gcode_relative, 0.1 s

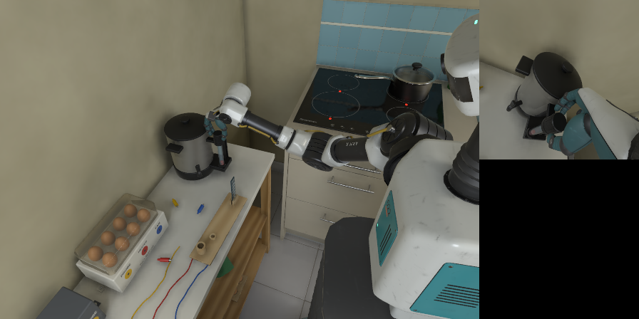R 543 -524 214, 0 0 -100, 88 -48 0, 44, tips 15 17 124, 24 76 125, 7 76 125, -10 41 66, -21 39 59. Base. Camera 218 337 945, 20 -70 -69, -97 -22 -6

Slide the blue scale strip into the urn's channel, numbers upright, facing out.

G91 G1 X-0.5 Y0.8 Z8.4 A0.0 B0.0 C0.0 S43.8
